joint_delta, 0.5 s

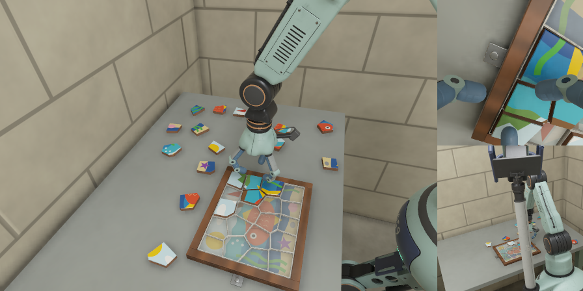R joints 8 29 115 2 28 -92, 420 -60 42, 0 0 -100, 13 99 0, 53, tips 0 -34 135, 31 17 136, -31 17 136. Torso joints 276. Base. Camera 315 467 580, 29 -71 -64, -94 -33 -5

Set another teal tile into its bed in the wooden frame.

R612511476518522765501t500499501i500500500m500500500 B500500500
